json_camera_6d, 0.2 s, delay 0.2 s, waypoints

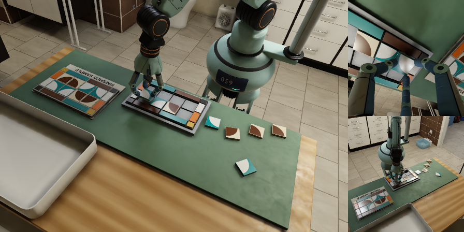R -101 -92 891, -17 70 69, -89 -40 19, 43, tips 0 -30 147, 25 15 147, -26 15 147. Base. Camera 1516, 9 -69 -72
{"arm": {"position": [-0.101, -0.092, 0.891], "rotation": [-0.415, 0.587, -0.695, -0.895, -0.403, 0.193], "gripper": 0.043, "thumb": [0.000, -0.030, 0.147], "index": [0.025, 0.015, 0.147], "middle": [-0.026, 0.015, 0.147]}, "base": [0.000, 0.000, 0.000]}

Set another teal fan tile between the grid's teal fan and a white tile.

{"arm": {"position": [-0.108, -0.093, 0.900], "rotation": [-0.412, 0.592, -0.693, -0.895, -0.407, 0.184], "gripper": 0.029, "thumb": [0.000, -0.015, 0.142], "index": [0.009, 0.005, 0.140], "middle": [-0.010, 0.006, 0.140]}, "base": [0.000, 0.000, 0.000]}
